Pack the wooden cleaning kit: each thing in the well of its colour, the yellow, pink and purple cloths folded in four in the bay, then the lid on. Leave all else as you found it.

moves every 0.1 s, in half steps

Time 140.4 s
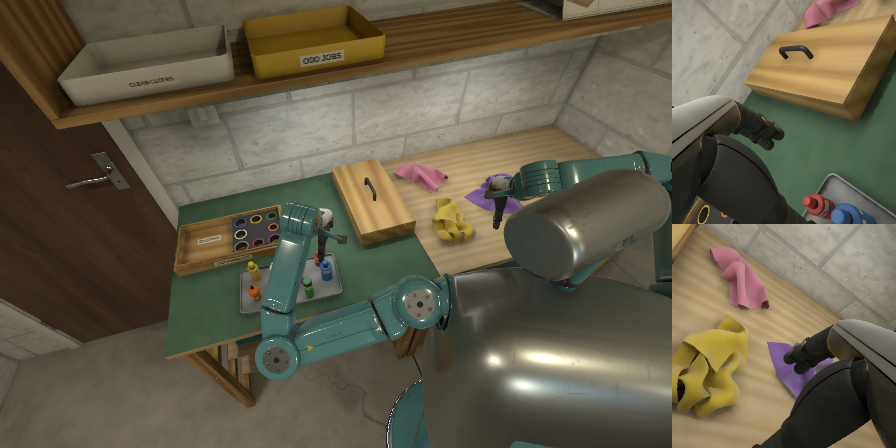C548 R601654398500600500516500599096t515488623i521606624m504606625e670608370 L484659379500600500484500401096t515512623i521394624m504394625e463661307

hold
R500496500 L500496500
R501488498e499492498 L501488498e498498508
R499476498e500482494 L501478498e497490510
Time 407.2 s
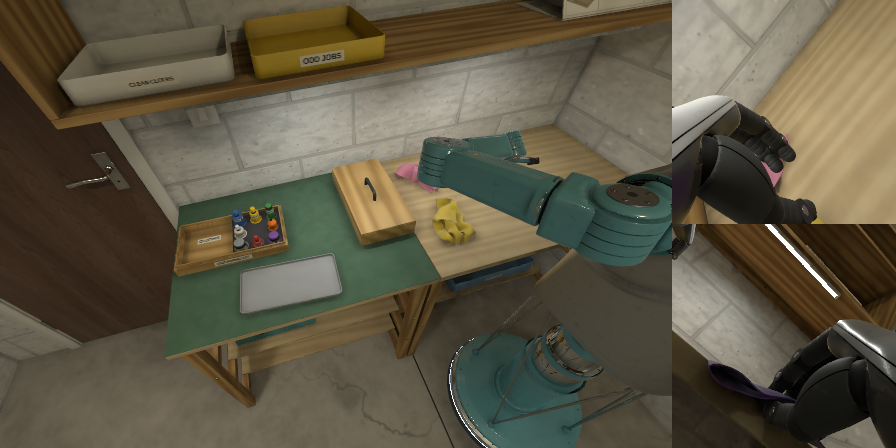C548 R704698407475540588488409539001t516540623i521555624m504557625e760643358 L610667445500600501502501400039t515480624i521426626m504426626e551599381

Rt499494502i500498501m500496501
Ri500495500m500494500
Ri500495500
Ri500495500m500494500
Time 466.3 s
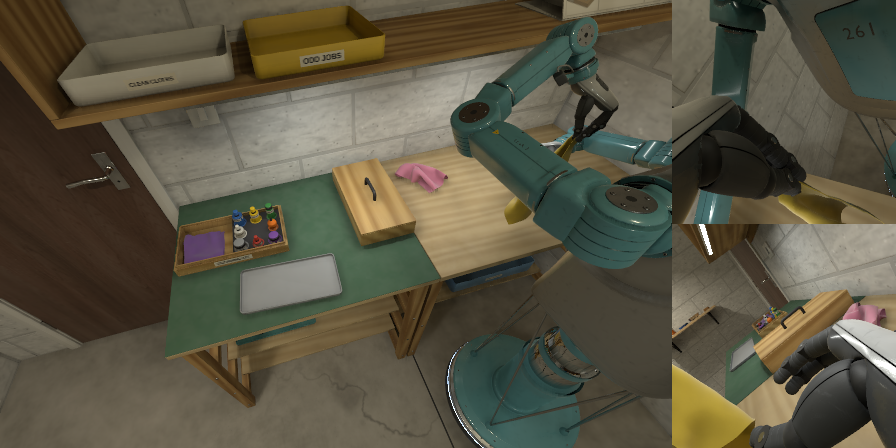C548 R653660446454521414412500547044t515517624i521576625m504577626e719630414 L643608413498600495409500541000t512455625i522451625m503448627e569587393

hold
hold
hold
hold
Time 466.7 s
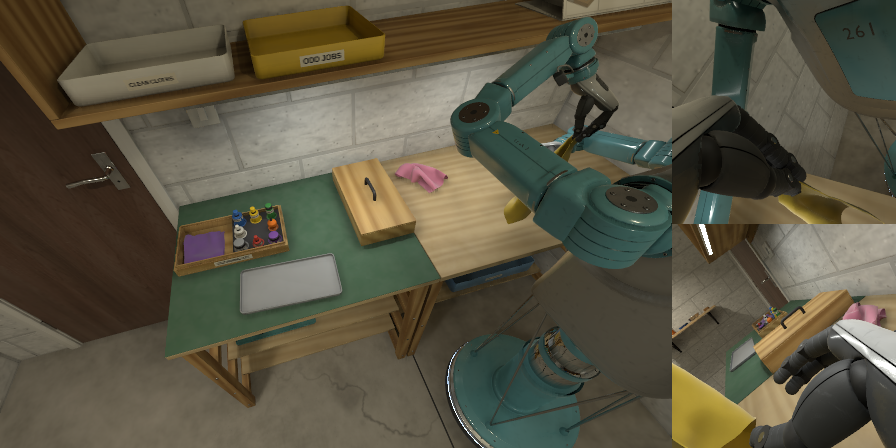C548 R653660446454521414412500547044t515517624i521576625m504577626e719630414 L643608413498600495409500541000t512455625i522451625m503448627e569587393

hold
hold
hold
hold
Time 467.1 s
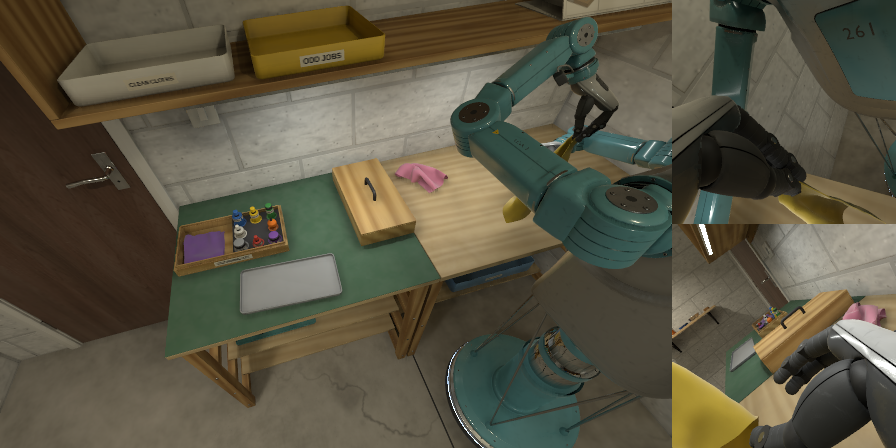C548 R653660446454521414412500547044t515517624i521576625m504577626e719630414 L643608413498600495409500541000t512455625i522451625m503448627e569587393

hold
hold
hold
hold
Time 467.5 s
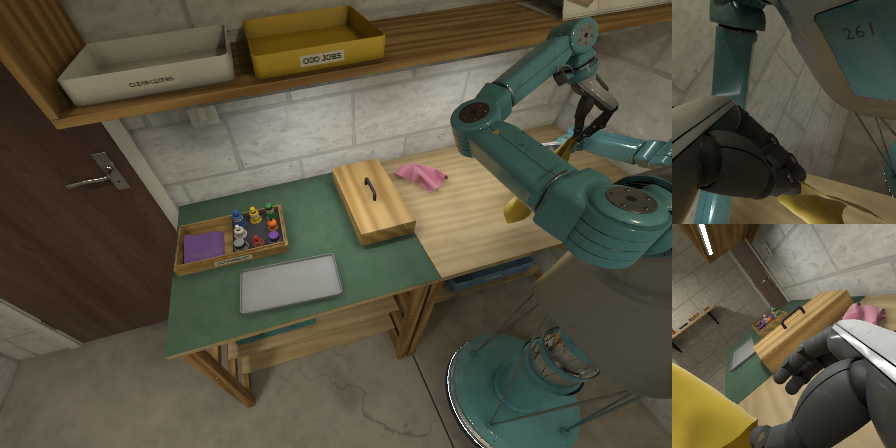C548 R653660446454521414412500547044t515517624i521576625m504577626e719630414 L643608413498600495409500541000t512455625i522451625m503448627e569587393

hold
hold
hold
hold
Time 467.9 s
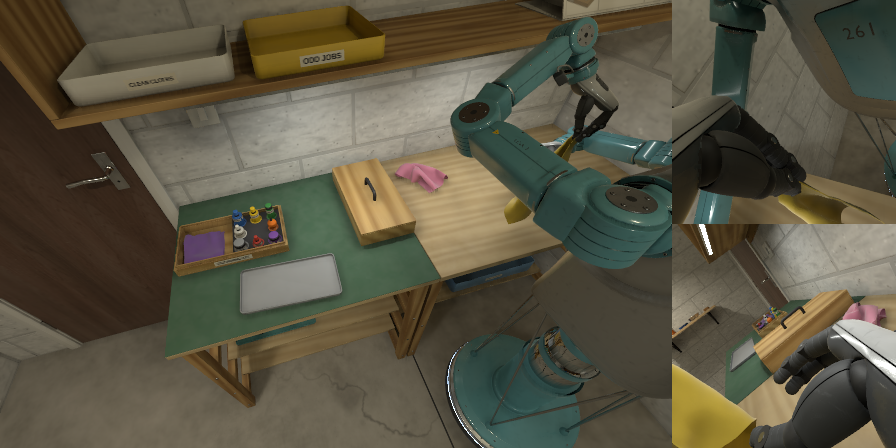C548 R653660446454521414412500547044t515517624i521576625m504577626e719630414 L643608413498600495409500541000t512455625i522451625m503448627e569587393

hold
hold
hold
hold
hold
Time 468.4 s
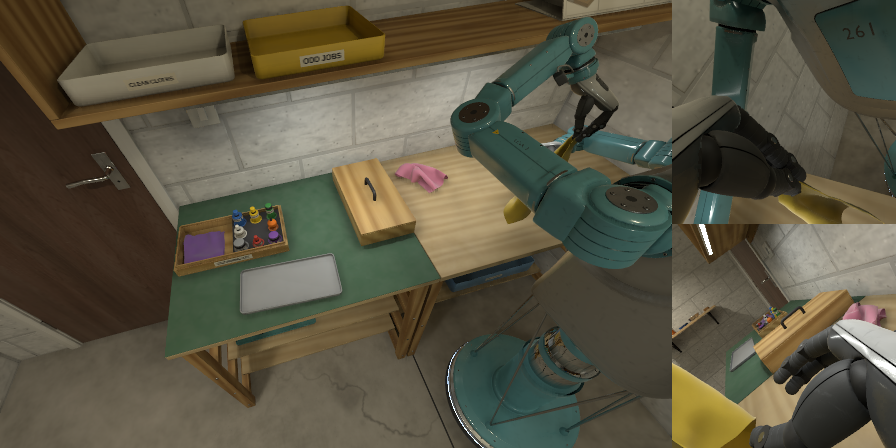C548 R653660446454521414412500547044t515517624i521576625m504577626e719630414 L643608413498600495409500541000t512455625i522451625m503448627e569587393

hold
hold
hold
hold
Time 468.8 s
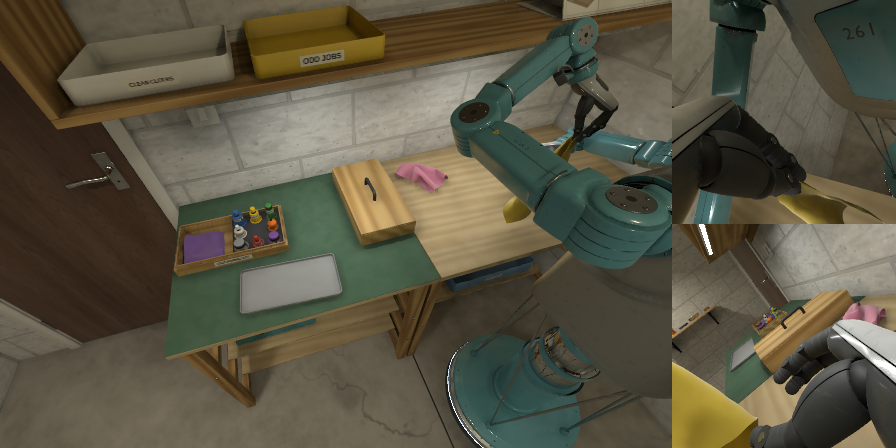C548 R653660446454521414412500547044t515517624i521576625m504577626e719630414 L643608413498600495409500541000t512455625i522451625m503448627e569587393

hold
hold
hold
L500500500500498500500
R500500500500502500500 L498500501500496500500
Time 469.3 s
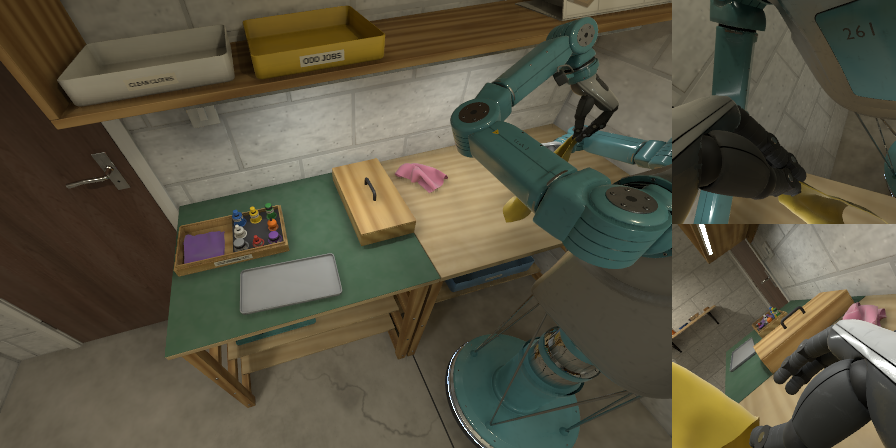C548 R653660446454521414412500547044t515517624i521576625m504577626e719630414 L643608413498600494409500541000t512455625i522451625m503448627e569587393

R500500500500504500500 L495500503500492500500
R502500499500506500500 L493500504500486500500
R504500499501506498500 L490500508500482500500
R504500499501508498500 L487500509500478500500
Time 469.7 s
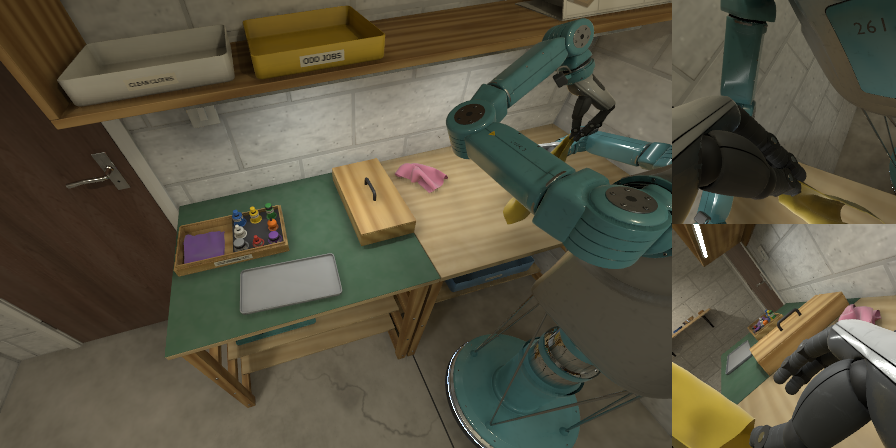C548 R654660446451522415413501550044t515517624i521576625m504577626e722631412 L641608414498600494405500532000t512455625i522451625m503448627e566587392

R504502499502512499500e535506485 L485500510500472500500
R505502497502514499500 L485500510500468500500
R505500495502514499500 L482500512500466500500
R505498497502514499500 L480502513500464500500
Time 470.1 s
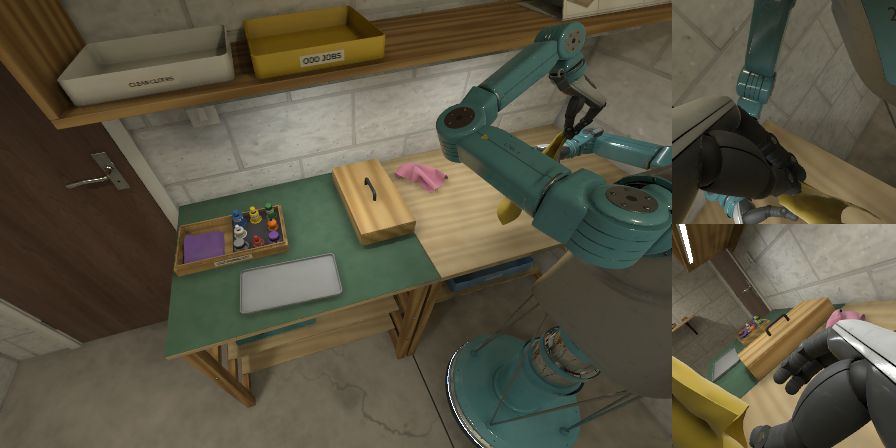C548 R654660446444524421418501558044t515517624i521576625m504577626e730633408 L638608416499600494400500510000t512455625i522451625m503448627e560587389

R507500498501514498500 L479502515500462500500
R507500498501514498500 L480500513500462500500
R507500498502516499500 L480498513502462501500e466488481
R505500497502516499500 L480500513502462501500
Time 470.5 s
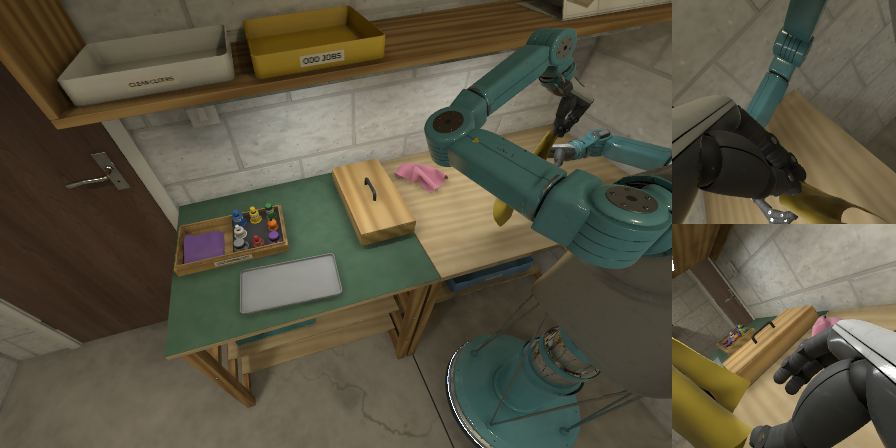C548 R655660446436526428425501566044t515517624i521576625m504577626e737634404 L634608419501600494402500481000t512455625i522451625m503449627e553586385

R505502495502514499500 L479500515500462500500
R503500497502514499500 L479500515500462500500
R503500497501516498500 L482500514500462500500
R503500495501516498500 L480502513500462500500
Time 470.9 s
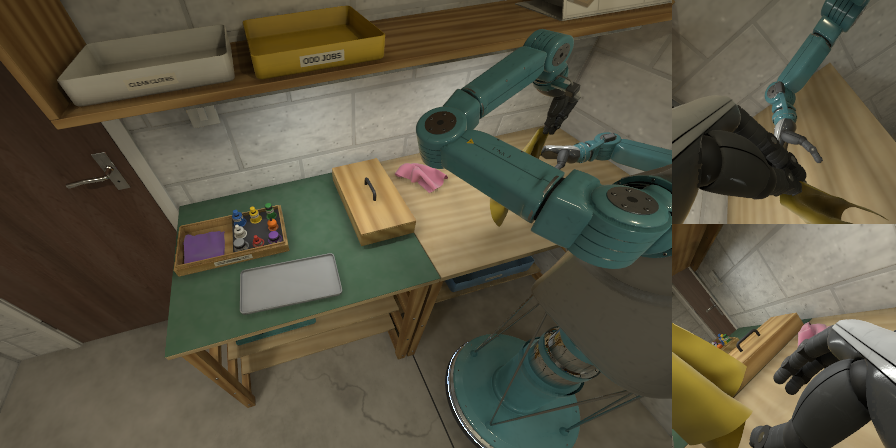C548 R656661445429528436433501575044t515517624i521576625m504577626e743635399 L629608422502600495411500454000t513455625i522451625m503449627e548585381

R502500494502514499500 L480502513500462500500
R501500496502514499500 L482500514500462500500
R501500496502514499500 L481500516502462501500
R502502494502514499500 L482500514502462501500
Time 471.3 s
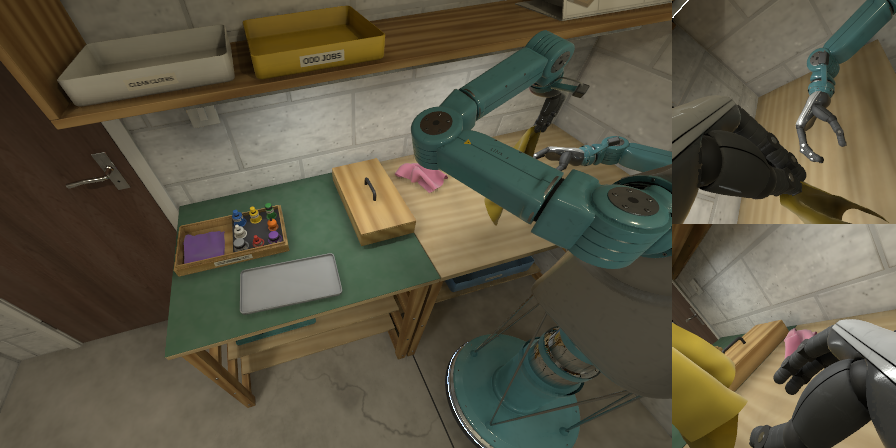C548 R656661444423530444442501581044t515517624i521576625m504577626e748635394 L625608426504600496428500431000t513455625i522451625m503449627e545583379

R498502493501514498500 L482500512500462500500
R498500493501514498500 L484502512500462500500
R496500493502514499500 L487502511500462500500e499484498
R496502493501514498500 L487500511500462500500
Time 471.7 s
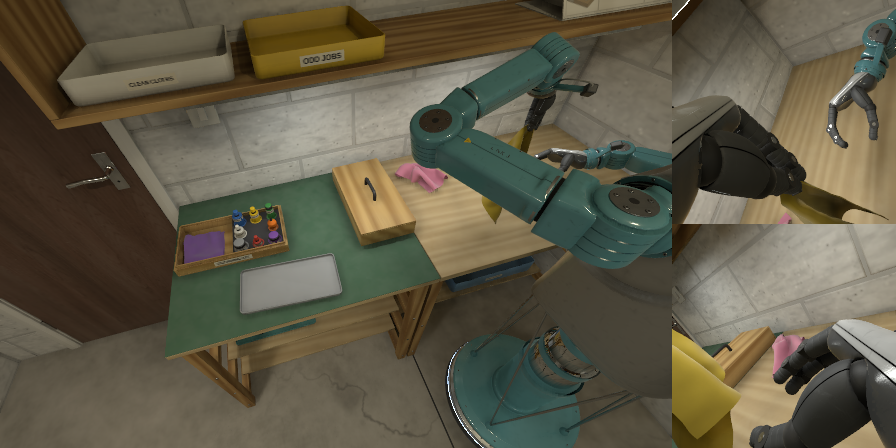C548 R655661443418532453451500587044t515517624i521576625m504577626e752635391 L622609428505600497450500413000t513455625i522450625m503449627e544581378

R496500493501514498500 L489500510500462500500
R494502490501514498500e519488493 L491500510500462500500
R492500492501514498500 L491502510500462500500
R492500492501514498500 L490502508500462500500
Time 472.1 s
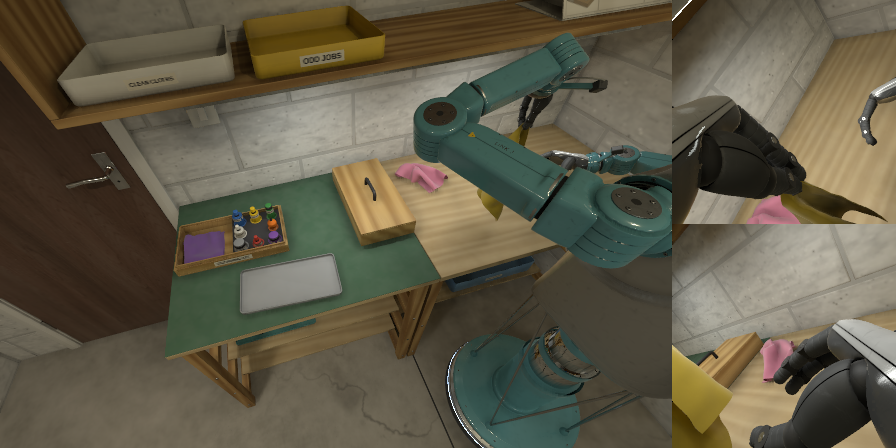C548 R654661442413533462460501592044t515517624i521576625m504577626e756633389 L619609430506600498477500403000t513455625i522450625m503450627e545578379

R490502489501514496500 L490500508500462500500
R489502489501514496500 L492500508499462502500
R486500490501514496500 L491500510499462502500
R485498488500512500500 L491502510500464500500
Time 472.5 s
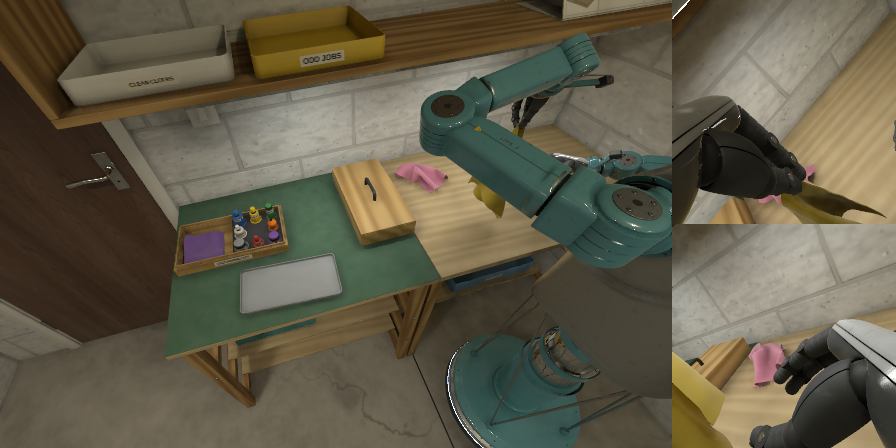C548 R651662440411536472470501595044t515517624i521576625m504577626e759628391 L617609432506600500505499400000t513455625i522450626m503450627e549576381

R479494486501510502500 L492500508502466501500
R485498488500510500500e496428567 L492500506502470501500
R499502496501512496500e496434555 L492500508500470500500e518486511
R500506494499514496500 L494502509500466500500
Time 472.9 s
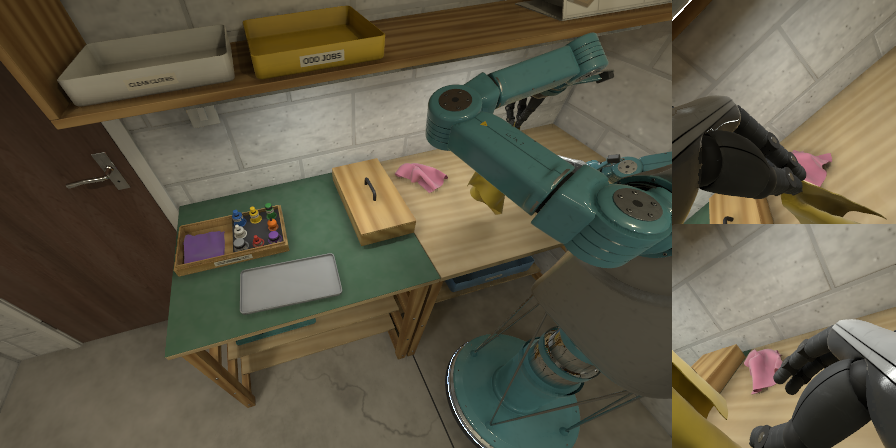C548 R648661438409535480478500598044t515517624i521576625m504577626e759615403 L615609434506600502529500404000t513455625i522450626m503450627e552574383

R494504490499514496500 L494502509500462500500e527482514
R489504487501514496500 L492502508499462502500e525464509
R487502488501514496500e494500507 L492500508500462500500e526452505
R485502488501514496500e484502514 L492500508500462500500e527450501
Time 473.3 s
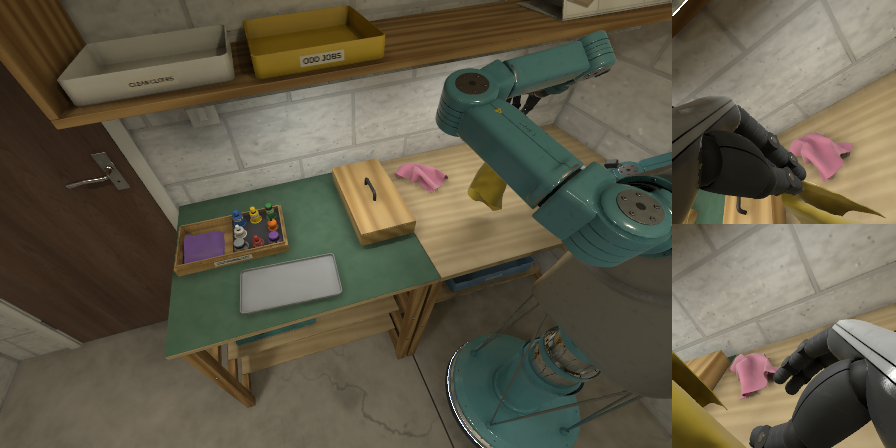C548 R647661436408538490489501599044t515517624i521576625m504577626e757613406 L614610436505600503555500416000t513455625i522450626m503450627e557568385

R487502488501512498500 L492500508500464500500e531454502
R488502491501512498500 L492500508500466500500e529462501
R490502491501512498500 L492500508500470500500e527468501
R490500491501510498500 L494500507500474500500e525472500
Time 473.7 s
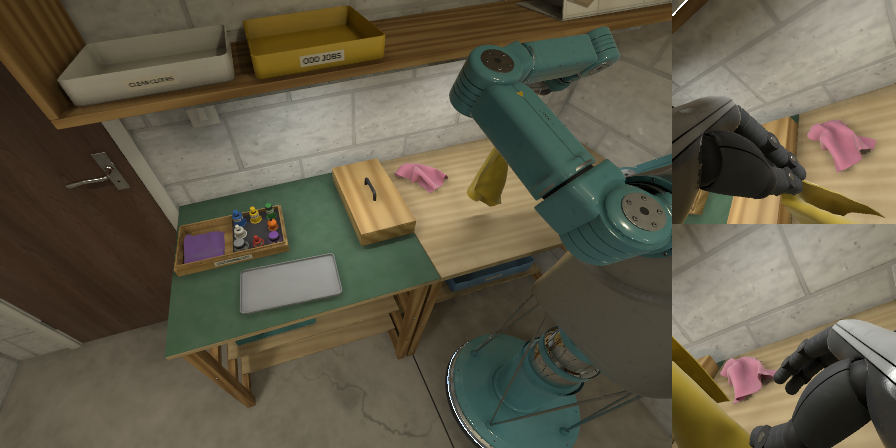C548 R644662435408540499499500600044t515517624i521576625m504577626e753615408 L612610438504600504574500433000t514455625i522450626m503450626e563559386

R491500494501506498500 L497500505500478500500e521476499
R495500495501504498500 L497500503500484500500
R497500497500504500500 L497500503500490500500
R497500497 L498500501500494500500
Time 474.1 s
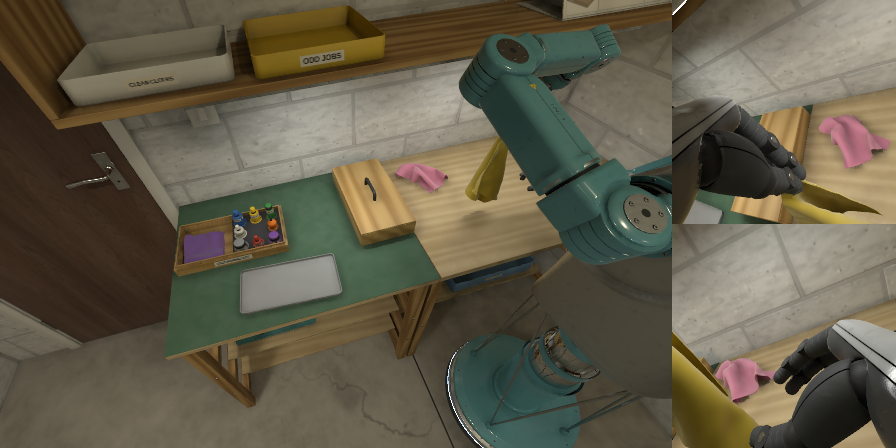C548 R643662433409540503503500600044t515517624i521576625m504577626e751616408 L611610439503600505582500443000t514455625i522450626m503450626e567556386

R498500499500502500500 L498500499500496500500
L500500500
hold
R500500500
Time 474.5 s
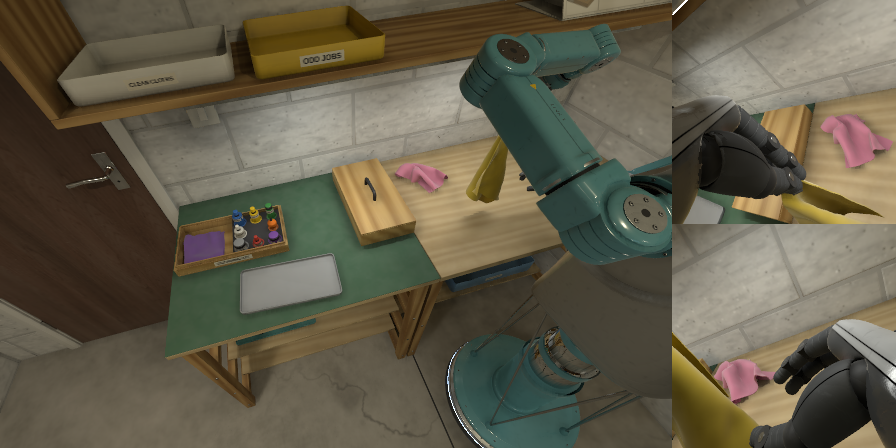C548 R643662433409541504504500600044t515517624i521576625m504577626e751616409 L611610439503600505583500444000t514455625i522450626m503450626e567556386

hold
hold
hold
hold
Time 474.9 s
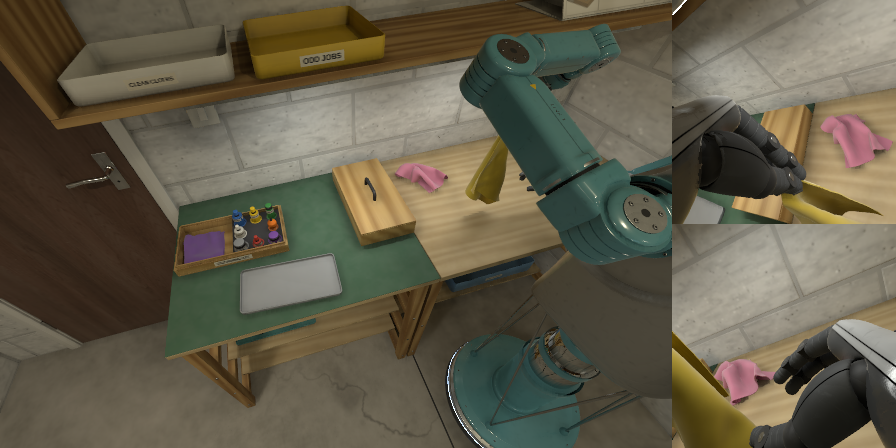C548 R643662433409540504504500600044t515517624i521576625m504577626e751616409 L611610439503600505583500444000t514455625i522450626m503450626e567556386

hold
hold
hold
hold
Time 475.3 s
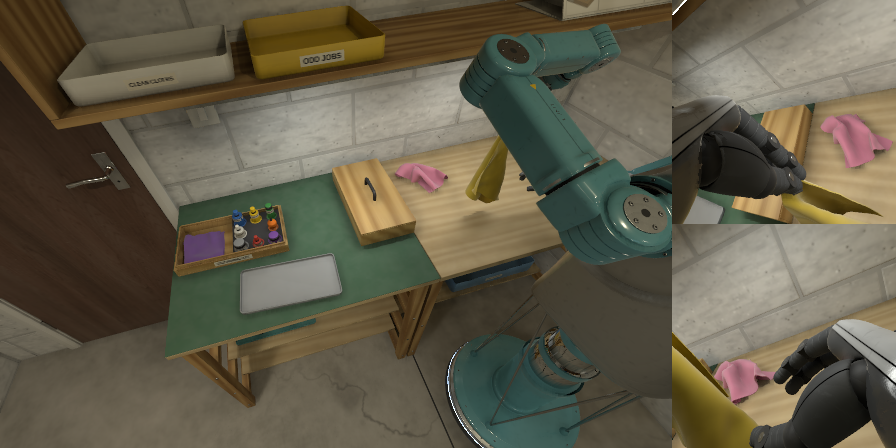C548 R643662433409540504504500600044t515517624i521576625m504577626e751616409 L611610439503600505583500444000t514455625i522450626m503450626e567556386

hold
hold
hold
hold
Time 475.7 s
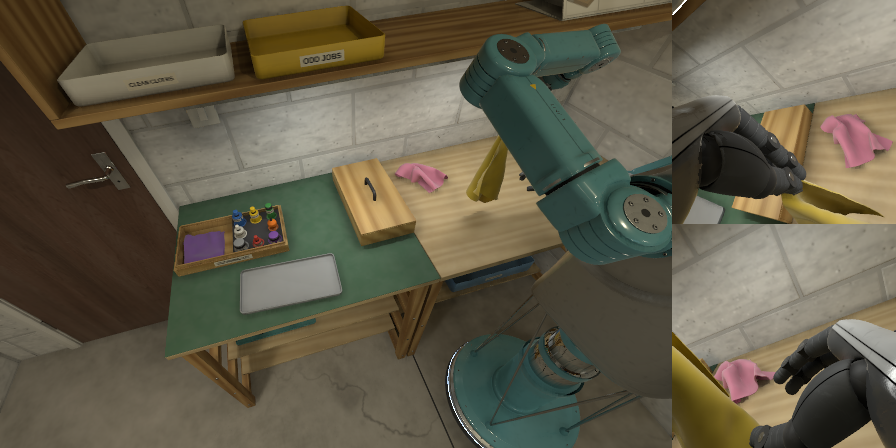C548 R643662433409540504504500600044t515517624i521576625m504577626e751616409 L611610439503600505583500444000t514455625i522450626m503450626e567556386

R494502509499494504500t500505500i500495500m500495500
R489504518498488508500
R482504530498484514500t500505500i500495500m500495500
R478506537499478518500t500501500i500499500m500499500
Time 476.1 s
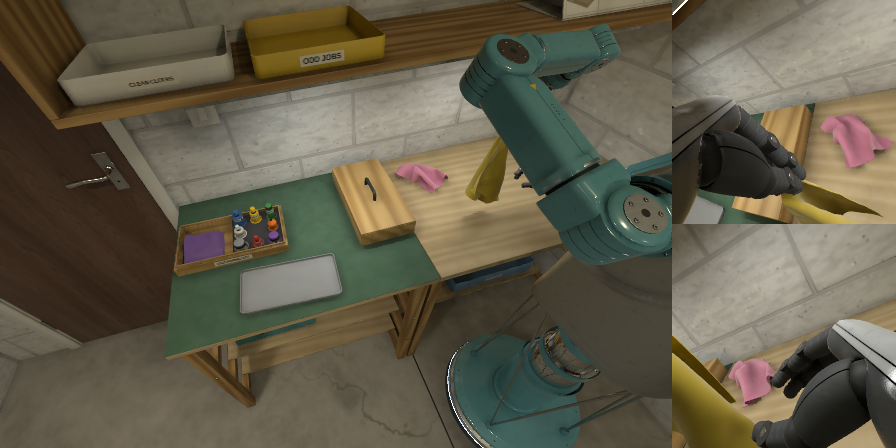C548 R639662438406533494494501600034t515522624i521571625m504571626e750617409 L611610439503600505583500444000t514455625i522450626m503450626e567556386

R478508537499476518500t501507499i500496499m500497499
R480510536498478516500t500502500i500498500m500498500e481530495
R481510534498482516500t500505499i500497499m500498499e471520507
R479510532498484514500t500499500i500501500m500500501e461506521
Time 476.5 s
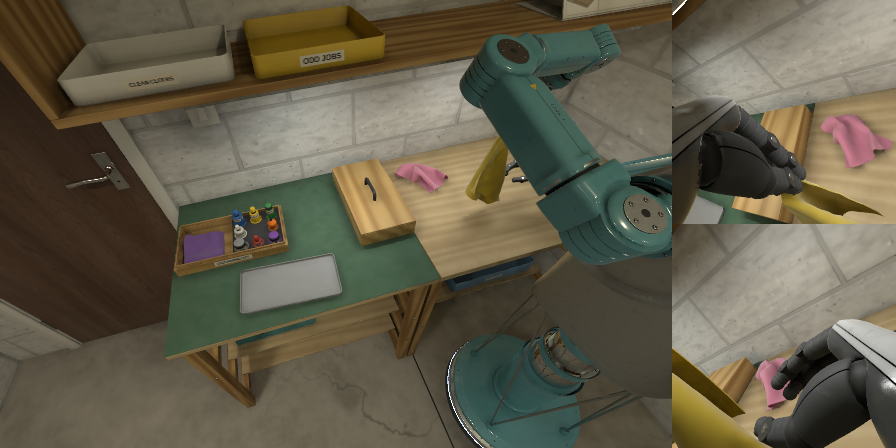C548 R635664445405521479478500598028t515526624i521568625m504569625e746623408 L611610439503600505583500444000t514455625i522450626m503450626e567557386

R476508527497482512500t500499500i500500501e457494530
R476506519497486510500i500501501
R476506512498490508500m500500499
R475504510498492506500
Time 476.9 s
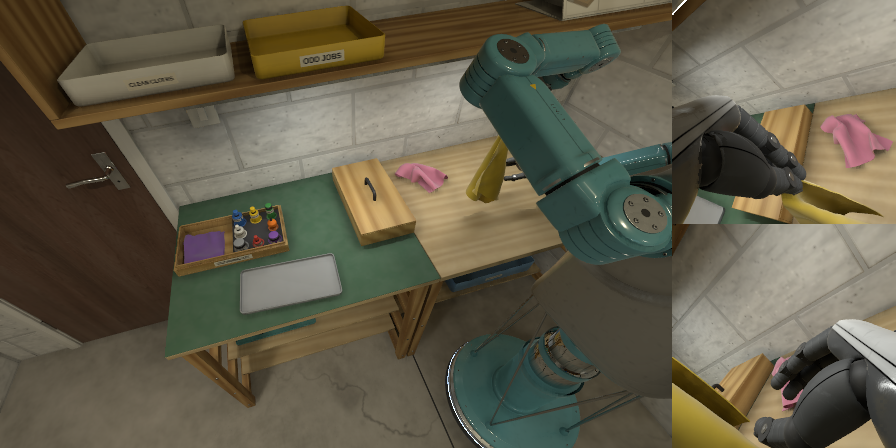C548 R630665448406515469469500595030t515525624i521569626m504570625e737622414 L611610439503600505583500444000t514455625i522450626m503450626e567556386

R473502509497492503500 L500500500
R473504507497492503500
R475506508498492506500
R475504510498492506500
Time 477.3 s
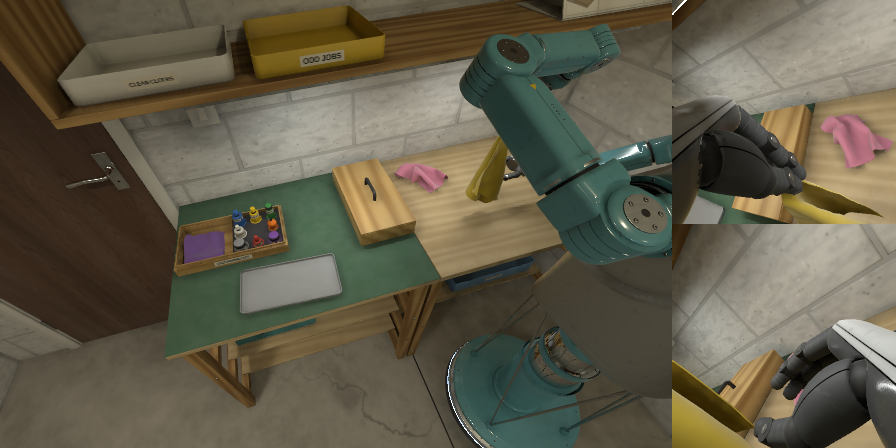C548 R624666450408511463463500593030t515525624i521569626m504570625e728621418 L611610439503600505583500444000t514455625i522450626m503450626e567556386

R475504508499492504500
R482502506499494502500
R489502501
hold
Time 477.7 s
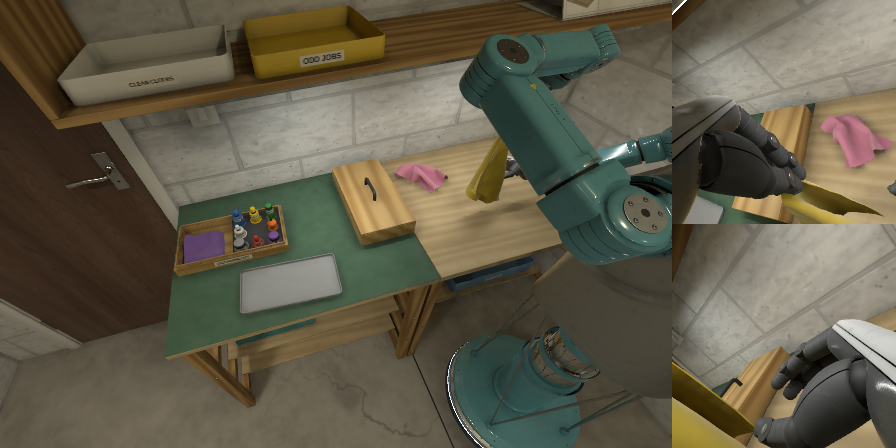C548 R620666450409509460459500591030t515525624i521569626m504570625e722621419 L611610439503600505583500444000t514455625i522450626m503450626e567556386

R500500500
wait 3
R497500497
R493502494
R488502491
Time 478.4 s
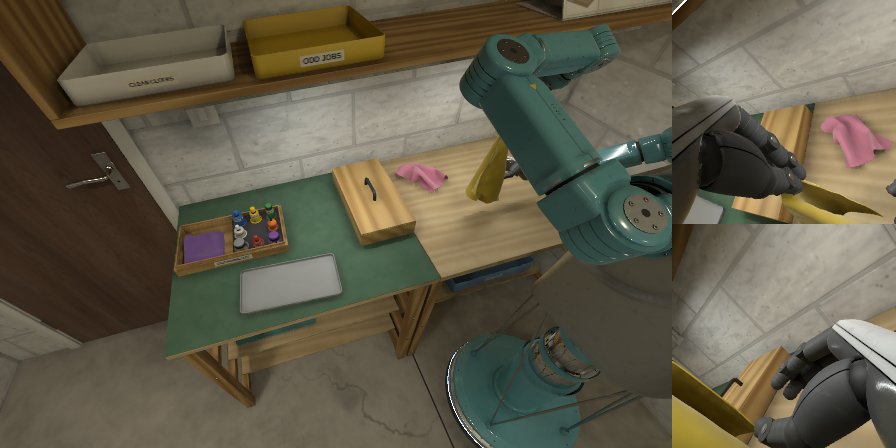C548 R620666450409509460460500591030t515525624i521569626m504570625e722621419 L611610439503600505583500444000t514455625i522450626m503450626e567556386

R484502490499500502500t500502501i500497500m500498501
R482502491t500502500i500497499m500500501
R482500491t501510498i500492498m500497499
R481500493t500502500i500499500m500499500
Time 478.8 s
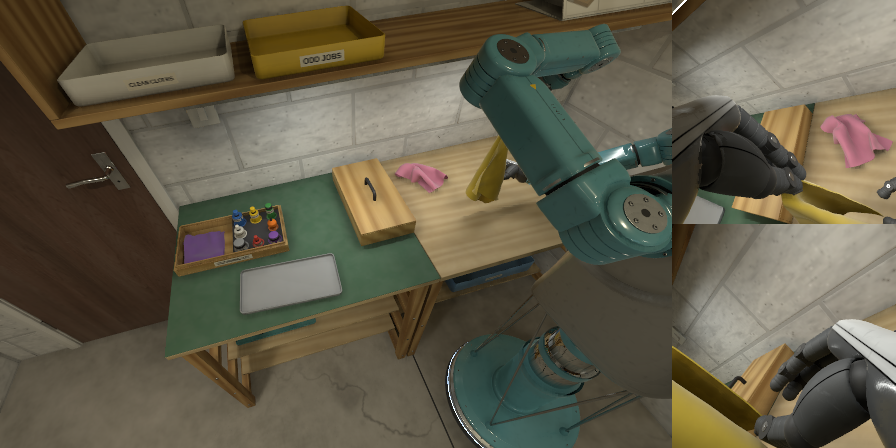C548 R616667448409508460460500592025t516528624i521566625m504569625e720623418 L611610439503600505583500444000t514455625i522450626m503450626e567556386

R481500493t500507498i500496499m500497499
R481502495t499496501i500503501m500499501
R481502493t500502500i500499500m500499500
R485500494t500507498i500495499m500498499
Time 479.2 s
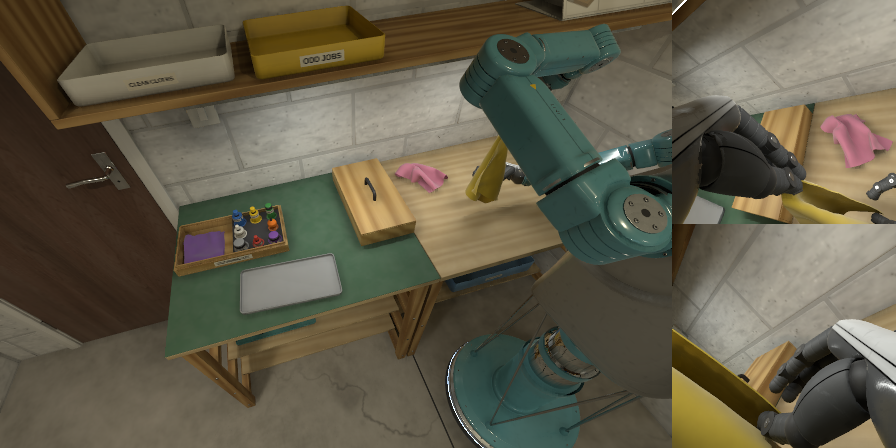C548 R612667446409508460460500591021t515530624i521565625m504567625e717624418 L611610439503600505583500444000t514455625i522450626m503450626e567556386

R489500493t500502501i500497501m500495500
R496500493t500502501i500498501
R500500494i500498501
Ri500498500m500498500
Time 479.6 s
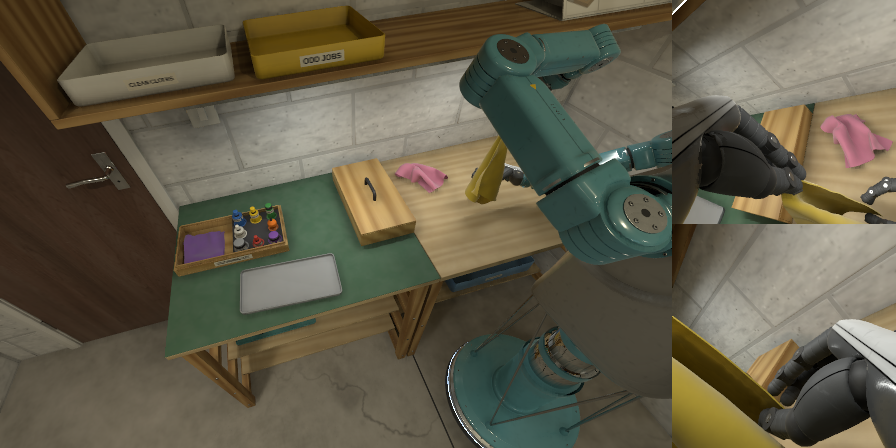C548 R611667445409508460460500591013t515534624i521561626m504562625e717625417 L611610439503600505583500444000t514455625i522450626m503450626e567556386

R502500499t501509497i500493498m500497499
Rt500502500i500497500m500498500
Rt500503500i500496500m500495500
Ri500497501
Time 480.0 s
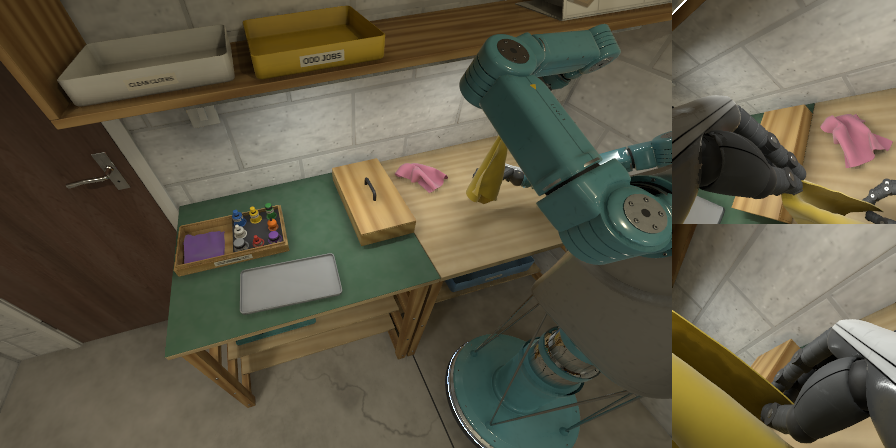C548 R611667445409508460460500592006t516537624i521556625m504559625e717625417 L611610439503600505583500444000t514455625i522450626m503450626e567556386

Rt499503500i500495500m500495500
Rt499503500i500495500m500495500
Rt500504500i500494499m500495500
Rt500504500i500494499m500495500
